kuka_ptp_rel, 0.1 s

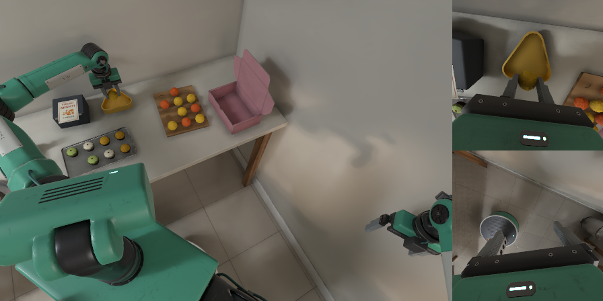R joints 0 109 11 105 112 -95 18, 448 -529 1123, 0 0 -100, 0 -100 0, 110. L joints 84 80 -87 90 -91 86 -115, 533 595 924, 2 0 -100, 81 -58 1, 39. Torso joints 599. Base. Camera 79 -161 1785, 48 19 -86, 50 -86 9

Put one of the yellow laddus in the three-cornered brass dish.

R: PTP_REL {A1 -0.06, A2 0.03, A3 0.03, A4 -0.03, A5 0.02, A6 0.02, A7 -0.01}
L: PTP_REL {A1 -0.65, A2 -0.11, A3 -0.26, A4 -0.11, A5 -0.12, A6 -0.88, A7 0.01}
L: GRIP(37.5)
